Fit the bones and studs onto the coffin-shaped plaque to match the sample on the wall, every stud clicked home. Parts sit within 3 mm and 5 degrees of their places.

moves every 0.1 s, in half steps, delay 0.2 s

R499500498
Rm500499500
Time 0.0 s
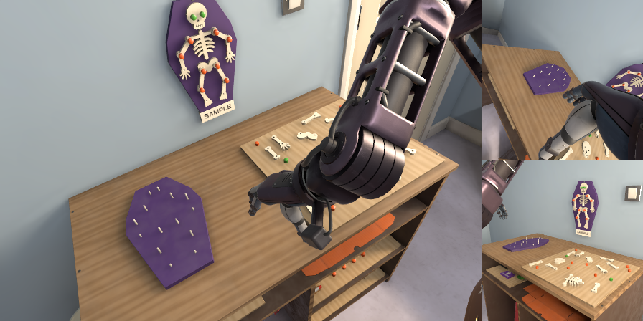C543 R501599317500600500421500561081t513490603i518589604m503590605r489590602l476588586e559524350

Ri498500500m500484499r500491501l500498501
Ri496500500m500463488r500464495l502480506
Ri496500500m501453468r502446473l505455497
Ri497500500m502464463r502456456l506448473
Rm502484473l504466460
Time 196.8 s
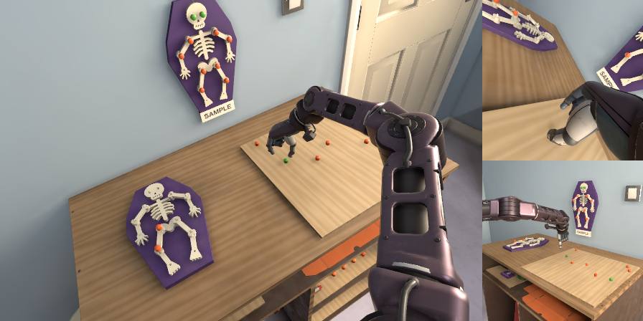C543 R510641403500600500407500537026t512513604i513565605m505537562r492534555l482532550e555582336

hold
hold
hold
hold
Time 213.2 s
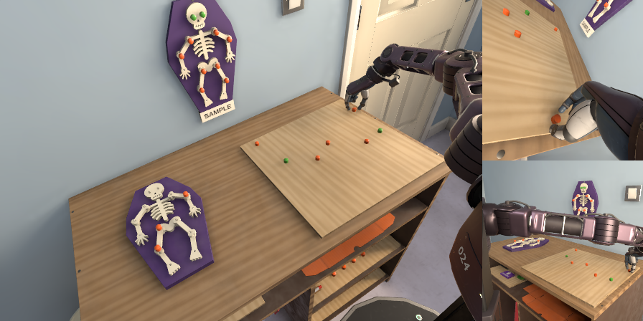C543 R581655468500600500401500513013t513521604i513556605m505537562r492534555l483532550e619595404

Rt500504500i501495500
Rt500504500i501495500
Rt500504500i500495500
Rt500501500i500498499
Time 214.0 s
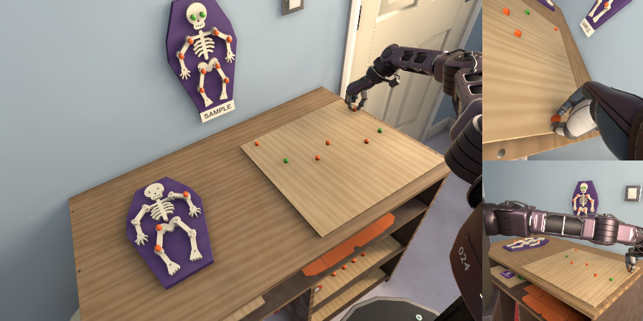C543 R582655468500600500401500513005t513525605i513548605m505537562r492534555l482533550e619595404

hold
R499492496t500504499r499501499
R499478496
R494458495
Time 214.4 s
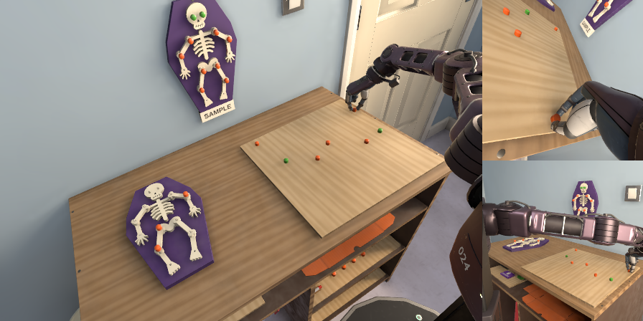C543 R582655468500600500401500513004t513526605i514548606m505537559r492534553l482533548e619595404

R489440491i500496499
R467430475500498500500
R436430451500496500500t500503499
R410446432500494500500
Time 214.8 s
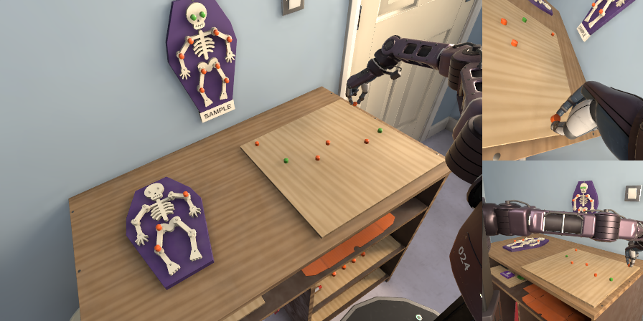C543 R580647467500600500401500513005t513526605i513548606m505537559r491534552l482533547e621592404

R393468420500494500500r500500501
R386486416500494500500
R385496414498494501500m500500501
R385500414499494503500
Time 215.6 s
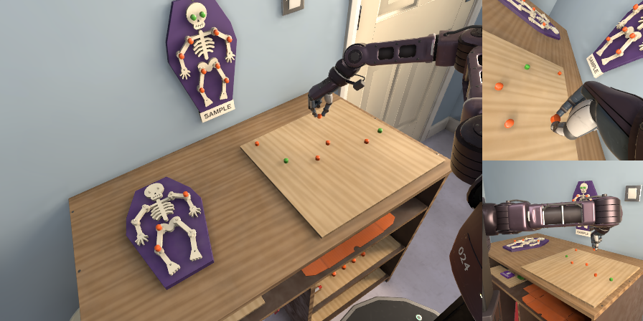C543 R541637438500600500400500506005t512525604i513548606m505537560r491534553l482533547e620581404

R386500416499494503500
R385500414499494503500
R387498414500494500500
R388498416500496500500
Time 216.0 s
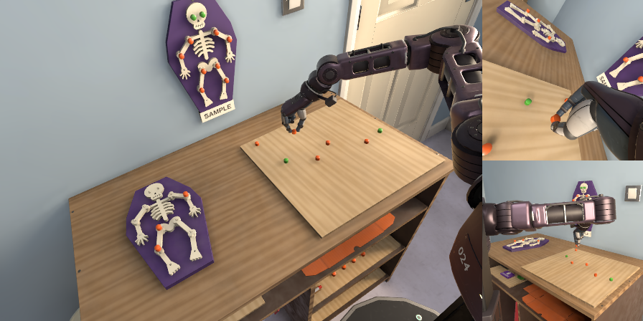C543 R518637422500600500400500501005t512525604i513548606m505537560r491534553l482533547e607581409

R388500416500496500500
R388500416501494502500
R387500414501494502500
R385498414501494502500
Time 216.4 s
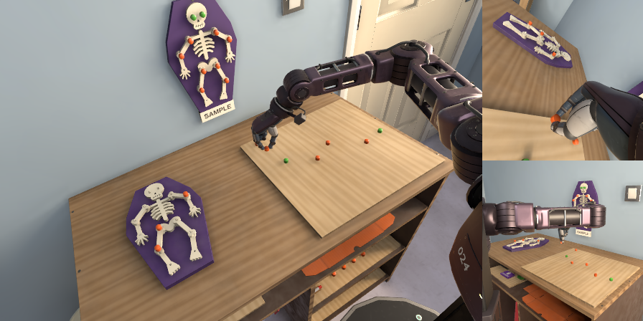C543 R496637406501600500400501498005t512525604i513548606m505537560r491534553l482533547e588588412

R388498416500494500500
R388498416500494500500e378520459
R390498415501494502500
R388498416
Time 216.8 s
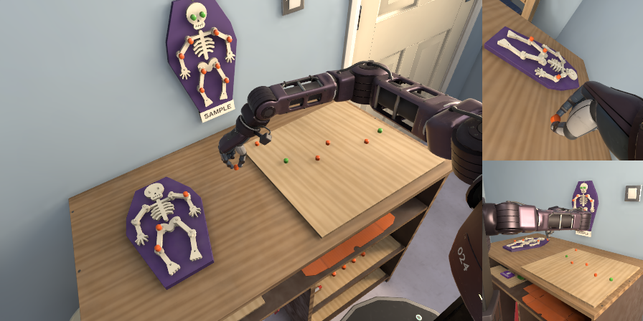C543 R471637387501600499400501493005t512525604i513548606m505537560r491534553l482533547e558596406

R390500415501494502500
R388506416501494502500
R393514418501494502500
R409526430503496501500
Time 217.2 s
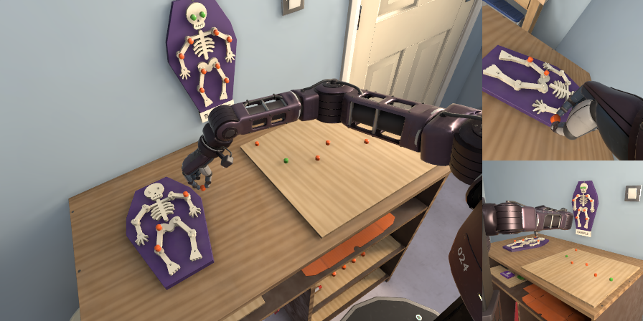C543 R451637373501600499401501490005t512525604i513548606m505537560r491534553l482533547e541598397

R436538451
R464538473501498502500
R487524492
hold
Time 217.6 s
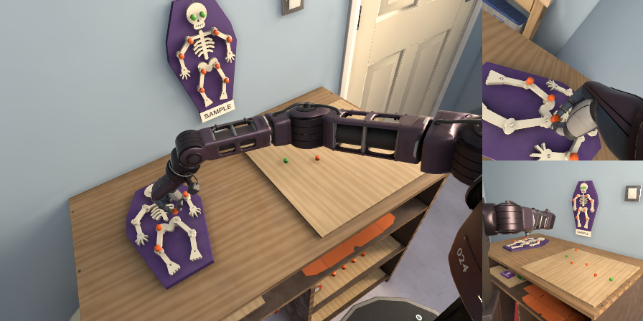C543 R435643361501600500401501487005t512525604i513548606m505537560r491534553l482533547e524600379

hold
hold
R502500499
hold
R504500501
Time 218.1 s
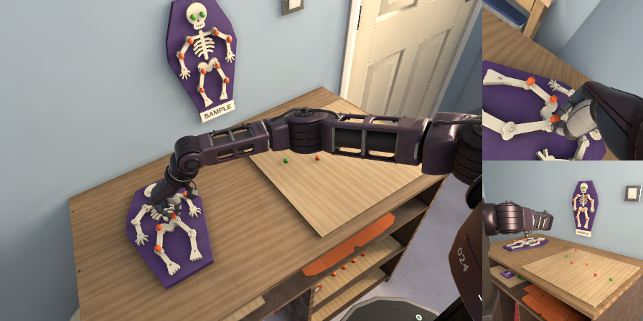C543 R434645360500600500401500487005t512525604i513548606m505537560r491534553l482533547e522602376

hold
hold
hold
R503506497
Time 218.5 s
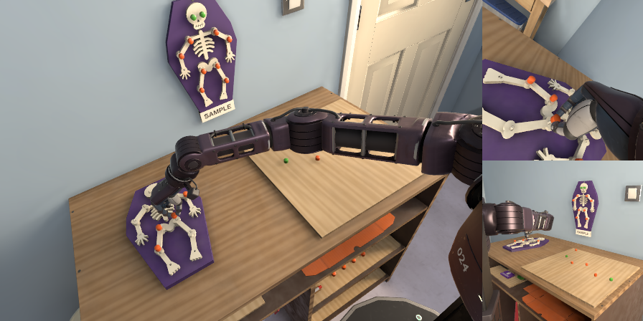C543 R434646361500600500401500487005t512525604i513548606m505537560r491534553l482533547e523602377

R503514497503500501500
R504518499t501503500i500497499l500500501
R502516499
R501510497
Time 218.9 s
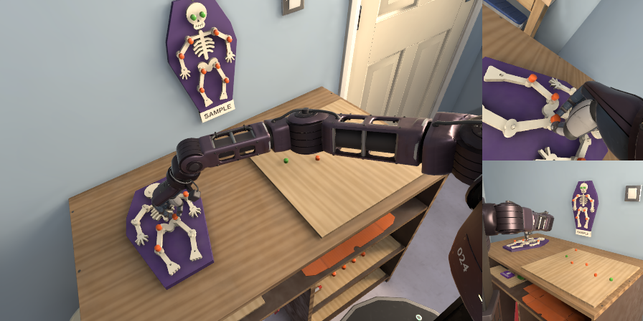C543 R434647361500600500401500487005t512525604i513548606m505537560r491534553l482533547e523602377

hold
R501500497
hold
hold
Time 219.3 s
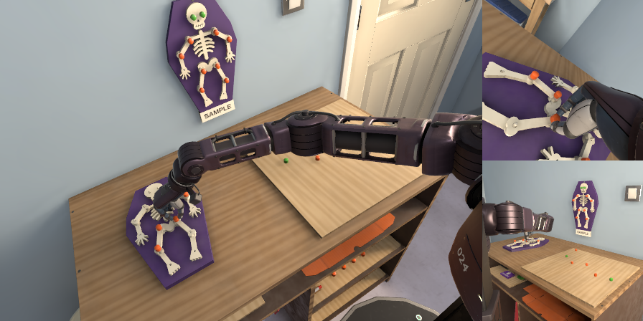C543 R434649361500600501401500487005t513525605i513548606m505537560r491534553l482533548e523604377

hold
hold
R503498495
hold
hold
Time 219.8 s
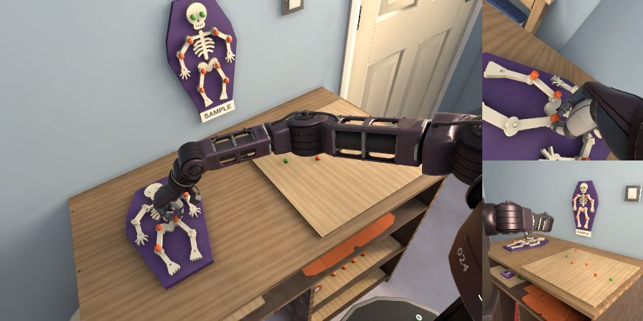C543 R434649361500600501401500487005t513525605i513548606m505537560r491534553l482533548e523604376

R501498497
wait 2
Rt500502500i500498500
Rt500501500i500501500
Rt500498500i500502500
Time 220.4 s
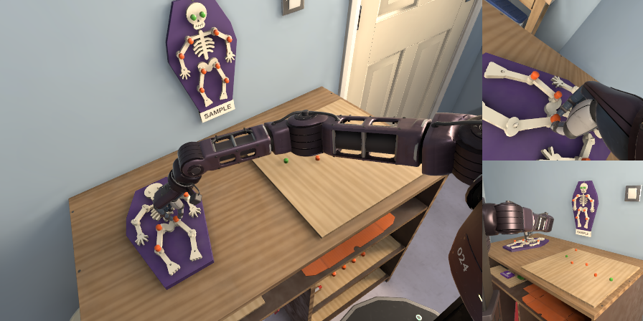C543 R434649361500600501401500487005t512525605i513548606m505537560r491534553l482533548e523604376

Rt501496500i500504500
Rt500489499i499513499m500500501r500500501
Rt500489499i499514499l500500501
Rt500494499m500500501r500500501
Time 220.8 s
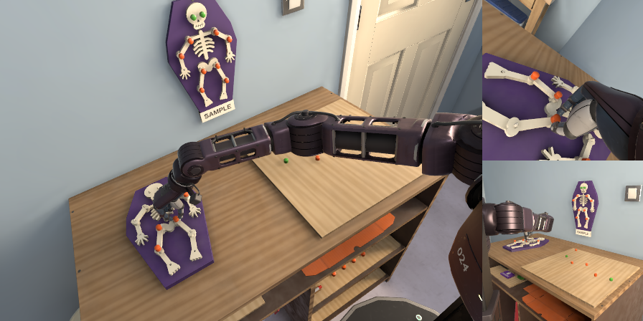C543 R434649360500600501401500487008t512524605i513550606m505537560r491534553l482533548e523604376

Ri500505500m500500501r500500501
Ri500501500l501500501
Rm500500501
R502488499r500500501
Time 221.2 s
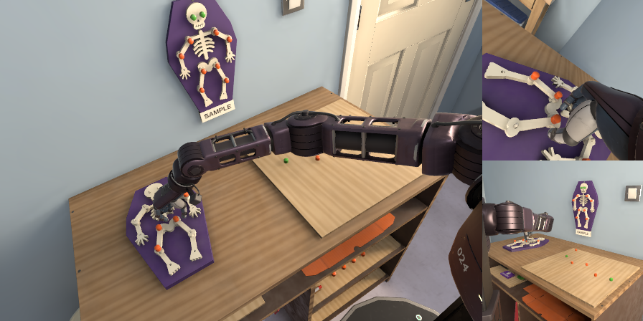C543 R434649360500600501401500487023t512515604i513564605m505537561r491534555l482533549e523604376

R502472499
R521454506500498500500e513472529
R552442519500496500500e542474562
R589448537500492500500e572480591
R616466550500488500500e596488600
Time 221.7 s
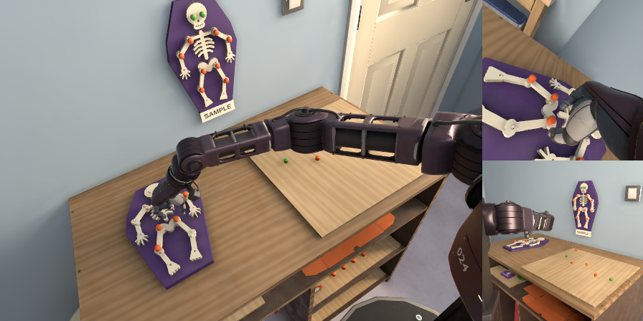C543 R436644361500600501401500486023t512515604i513563605m505537562r491534556l482533550e526600382

R633484557499486498500
R639494557499486498500
R637498556499486498500
R637498556499484498500
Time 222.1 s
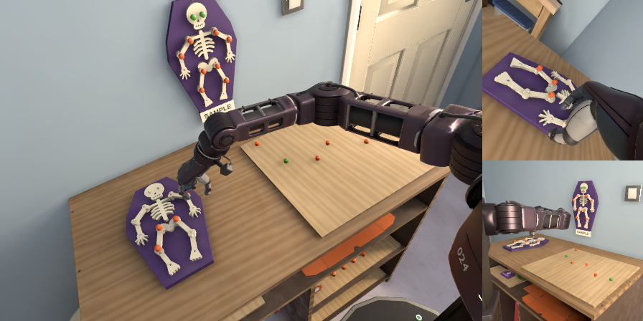C543 R455638370499600501402499480023t512515604i513563605m505537562r491534556l482533550e541598397

R637498556497484499500
R640500559499484496500
R640500559499486496500
R637498558499486498500
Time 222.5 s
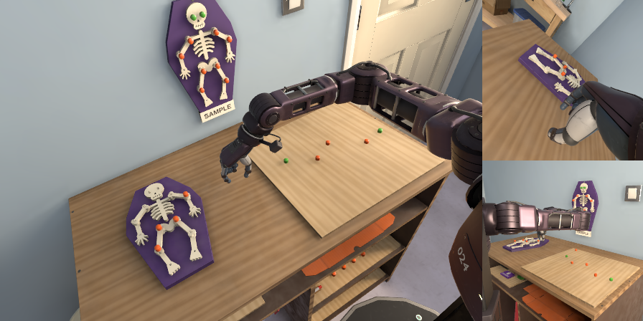C543 R481637381499600501405499470023t512515604i513563605m505537562r491534556l482533550e567595409

R637498558499486498500
R637500558499484498500e629448483
R636500558499486498500e623458472
R634500559497486499500
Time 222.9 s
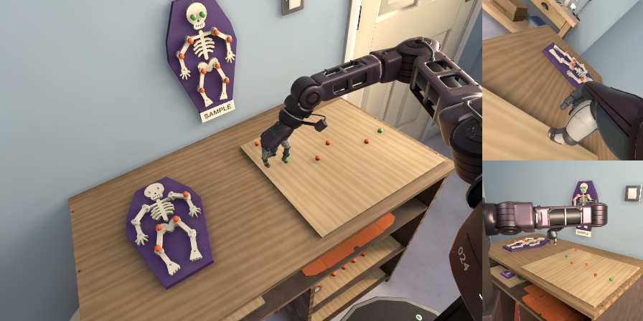C543 R508637392499600501408500461023t512515604i513563605m505537562r491534556l482533550e594585412

R636500560499486498500
R636500558500484500500
R636500558500484500500
R634500559499486498500
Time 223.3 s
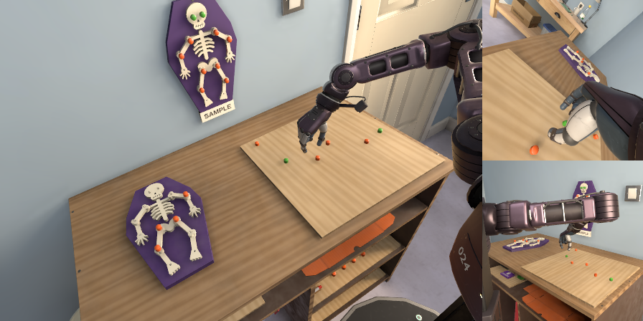C543 R535637404500600500412500453023t512515604i513563605m505537562r491534556l482533550e617578405

R634506559499486498500
R631516557499486498500
R614530548499488498500
R580546534501490497500
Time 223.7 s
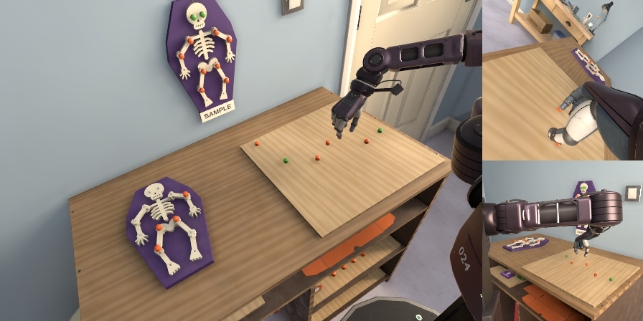C543 R561638415499600500417499444023t512515604i513563605m505537562r491534556l482533550e633578396

R543546518
R518530509
R505510503
R499502498
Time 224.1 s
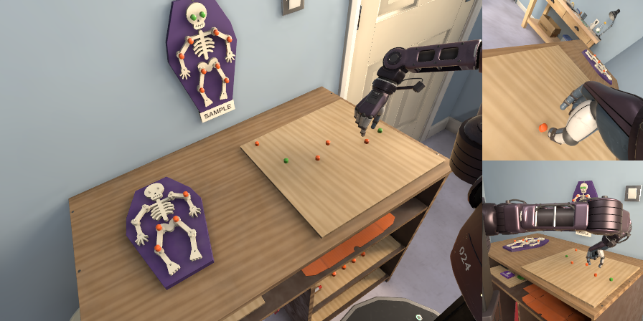C543 R578645423499600500421499439023t512515604i513563605m505537562r491534556l482533550e638582392

hold
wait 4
R496500499
R493500498
hold
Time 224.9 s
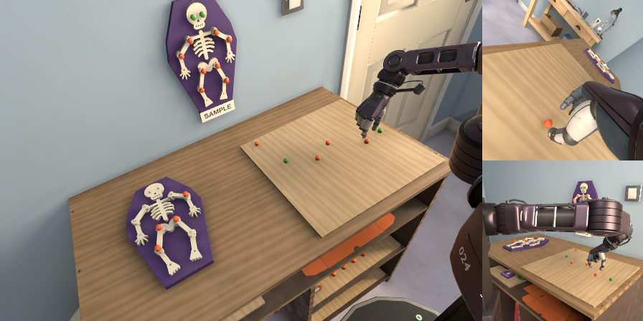C543 R579647423500600500421500439023t512515604i513563605m505537562r491534556l482533550e637582393

R497498499
hold
hold
R499512498t500504500i500496500
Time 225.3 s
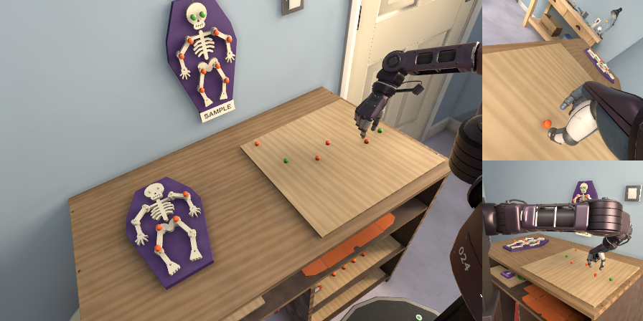C543 R579647423500600500421500439023t512515604i513563605m505537562r491534556l482533550e637583393

R500526500
R498540501t500504500i500496500
R498542501t500503500i500496500
R497530499t500503500i500496500
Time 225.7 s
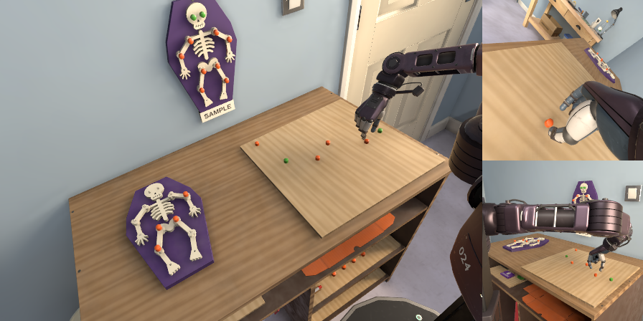C543 R579649423500600500421500439019t512517604i513561605m505537562r491534556l482533550e637584393

R497512499500500500500i500496500
R499502498t500503500i500496500
Rt500503500i500496500
Rt500503500i500496500
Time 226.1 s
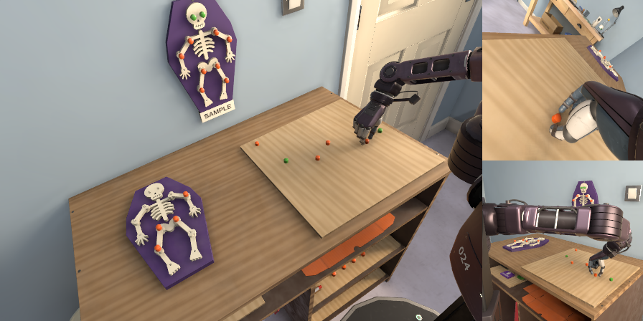C543 R579655424500600500421500439014t513521604i513557605m505537562r491534556l482533550e636586394

Rt500498500i500496500
Ri500496500
Ri501495500
Ri501495500
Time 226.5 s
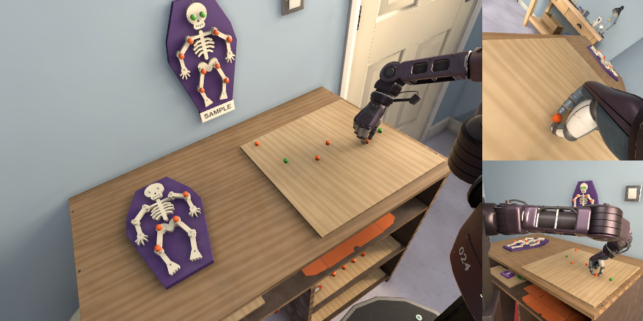C543 R579655424500600500421500439009t513523604i513552605m505537562r491534556l482533550e636586394

Ri500495500
Ri500495500
Ri500495500
Rt501505500i501496499m500500499r500500499l500500499
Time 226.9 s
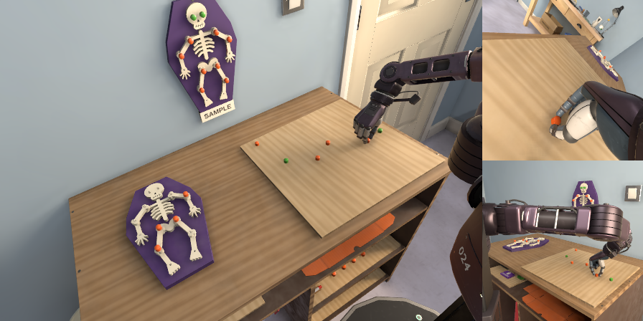C543 R579655424500600500421500439009t512520604i514547606m505537562r491534556l482533550e636586394

R497492499t500505500m500500498r500500498l500500498
R497480499t500506499
R494460495t500506499r500500498
R489440493m500500499
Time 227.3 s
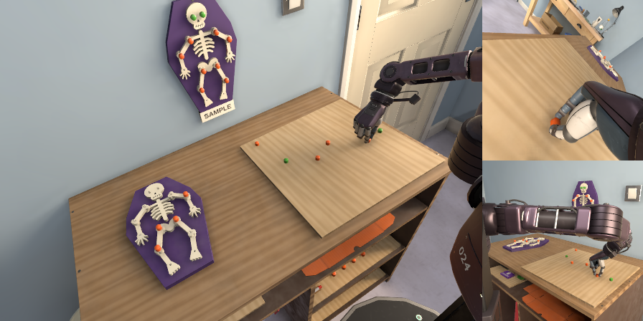C543 R579655424500600500421500439008t513520605i514542605m505537561r491534555l482533549e636586394

R466430479500502500500
R434430462500504500500
R403446444500506500500
R385468435500506500500t501506499
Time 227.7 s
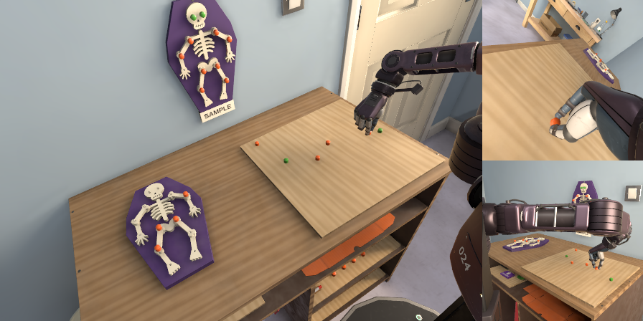C543 R577645422500600500421500439007t512520605i514542605m505537560r491534553l482533548e637582393

R378488431498506501500
R375496430498506501500
R375500430498508501500
R375500428501508502500
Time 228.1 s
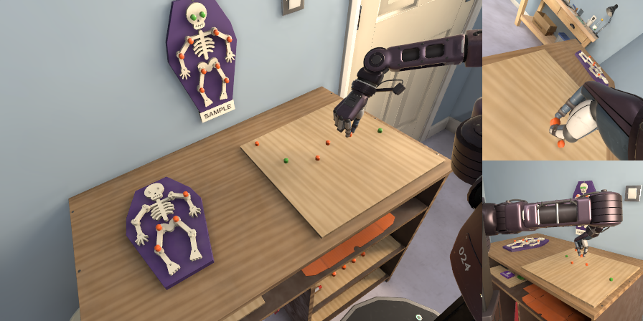C543 R556637411500600500418501442007t512520605i514542605m505537560r491534553l482533548e630578397

R375500430501508502500
R375500428501506502500
R375500430501506502500
R375500430501508502500
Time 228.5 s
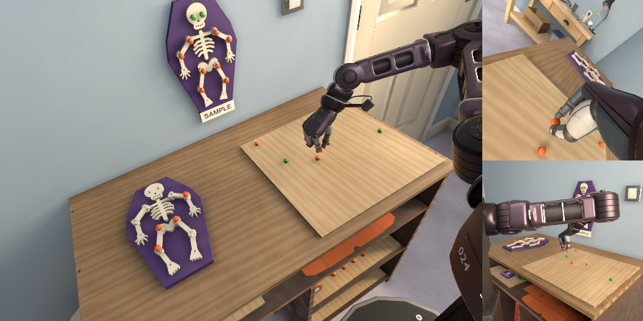C543 R532637398501600500416501446007t512520605i514542605m505537560r491534553l482533548e614578406

R375500430501508502500
R375500430501508502500
R375500430501508502500
R375500430501508502500
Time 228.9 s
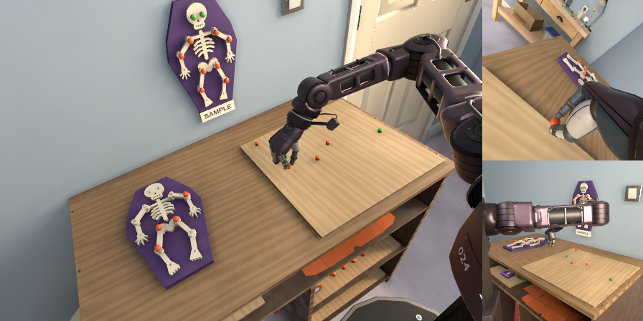C543 R508637385501600500413500450007t512520605i514543605m505537560r491534553l482533548e591586412

R375500428501506502500e364534467
R377500429501506502500
R378498431503508501500
R378500431503508501500
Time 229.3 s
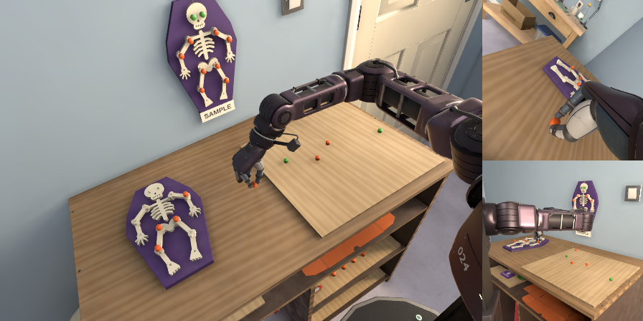C543 R484637371500600499411500454007t512520605i514543605m505537560r491534553l482533548e565596409

R378506431503508501500
R380514433501506502500
R398528442501506502500
R429538459
